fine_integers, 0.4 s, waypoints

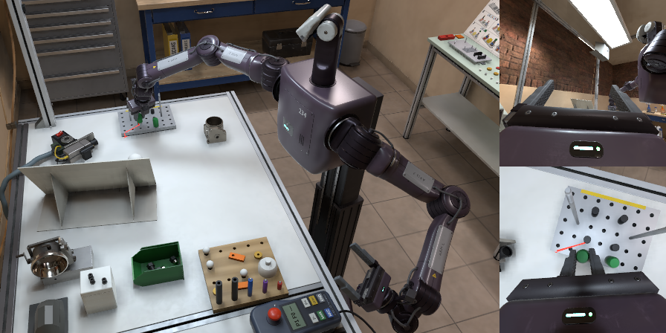R 430 -752 88, 7 -42 -91, -99 -16 0, 24. L 251 442 319, 45 -69 57, -84 -55 0, 110. Base. Camera 858 959 1282, -38 -65 -65, -88 48 3
43022,-75169,8821,21464,-18273,4740,2371,25135,44241,31930,10263,-5543,19478,11000,0,0,0

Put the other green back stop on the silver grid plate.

43110,-75488,7353,21338,-18364,4745,1571,25053,44288,31926,10237,-5527,19485,11000,4,-6,4
